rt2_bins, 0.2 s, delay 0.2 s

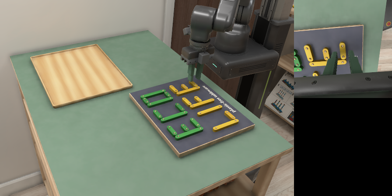R 384 223 58, 0 0 -100, -100 -10 0, 24. Base. Camera 932 1029 654, -33 -74 -59, -92 39 3

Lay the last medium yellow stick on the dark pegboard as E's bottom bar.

0 118 119 153 128 128 128 139 128 128 128
